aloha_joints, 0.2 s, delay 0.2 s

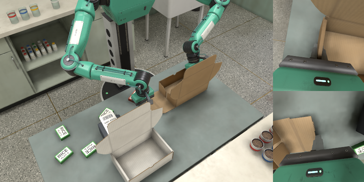R joints 57 42 -66 89 66 -89 41, 626 -275 35, 1 1 -100, 0 -100 -1, 0. L joints 71 32 -98 100 42 -68 81, 634 115 22, 48 0 -88, 0 -100 0, 9. Torso joints 678. Base. Camera 1301 -702 1048, -58 34 -74, 54 84 -5
[1.246, 0.567, -1.710, 1.746, 0.727, -1.189, 1.406, 0.08, 0.988, 0.737, -1.150, 1.547, 1.149, -1.556, 0.719, 0.00, 0.678, 0.000, 0.000, 0.000]

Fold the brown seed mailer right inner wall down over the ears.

[1.233, 0.567, -1.718, 1.745, 0.681, -1.173, 1.427, 0.00, 0.966, 0.755, -1.061, 1.568, 1.280, -1.509, 0.682, 0.00, 0.678, 0.000, 0.000, 0.000]
